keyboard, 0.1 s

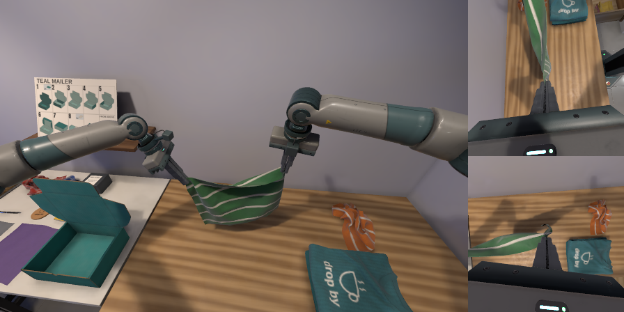R 177 414 490, 4 96 26, 95 5 -32, 2. L -183 481 499, 44 90 6, -2 8 -100, 2. Base. Head 8 36. Camera 1674, 0 59 81, 100 0 0

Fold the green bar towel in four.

R> d1 f6 w4 q1 x1 L> a1 r3 w9 i1 j3 x2
